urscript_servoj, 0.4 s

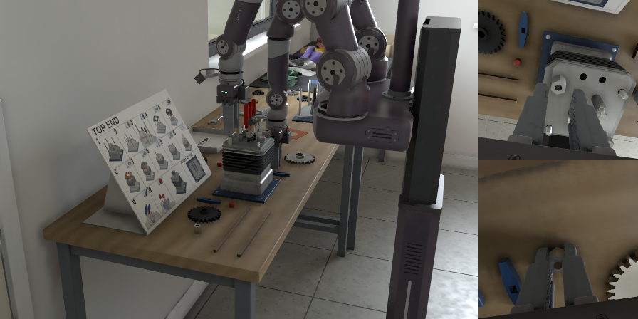R joints -13 25 69 85 -2 1 -166, 313 -132 14, 0 0 -100, 0 -100 0, 16. L joints -16 21 19 114 0 26 -164, 379 99 207, -1 1 -100, 0 -100 -1, 27. Torso joints 839. Base. Camera -159 1514 694, 32 -88 -36, -94 -34 0
servoj([-0.2202, 0.4437, 1.2040, 1.4881, -0.0321, 0.0098, -2.8895]) # right
rq_move(212) # right
servoj([-0.2792, 0.3589, 0.3378, 1.9969, -0.0078, 0.4555, -2.8547]) # left
rq_move(182) # left
set_torso([0.839])
set_base([0.000, 0.000, 0.0000])

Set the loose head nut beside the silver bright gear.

servoj([-0.2212, 0.3956, 1.1951, 1.5277, -0.0329, 0.0273, -2.8877]) # right
rq_move(182) # right
servoj([-0.2808, 0.4046, 0.3700, 1.9835, -0.0087, 0.3908, -2.8670]) # left
